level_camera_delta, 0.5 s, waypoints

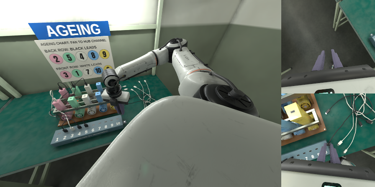R -119 467 351, 1 100 9, 98 0 -18, 15. L -453 277 -222, -26 97 3, 11 0 99, 28. Base. Head -59 42. Camera 562, 0 67 74, 100 0 0

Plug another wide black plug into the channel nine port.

R449494453553452502485 L500500500500500500500 B500500500 E500500
